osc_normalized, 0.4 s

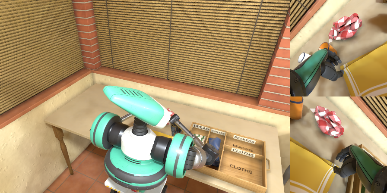R 534 -30 847, -9 1 -100, 100 -2 -9, 24, tips 15 28 124, 21 66 125, 4 66 125, -13 67 121, -28 69 109. L 533 201 847, -10 0 -100, -100 0 10, 24, tips 15 -27 124, 21 -66 126, 4 -66 125, -13 -67 122, -28 -69 109. Base. Camera -594 -336 1915, 76 37 -54, 43 -90 -1

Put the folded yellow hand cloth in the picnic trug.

[-0.050, 0.001, 0.170, -0.008, -0.089, -0.001, 0.51, 0.000, 0.000, 0.000, 0.000, 0.000, 0.000, 0.000, 0.000, 0.000, 0.000, 0.000, 0.000, 0.000, 0.000, 0.000, -0.053, 0.001, 0.173, -0.005, -0.091, 0.000, 0.50, 0.000, 0.000, 0.000, 0.000, 0.000, 0.000, 0.000, 0.000, 0.000, 0.000, 0.000, 0.000, 0.000, 0.000, 0.000, 0.000, 0.000, 0.000]
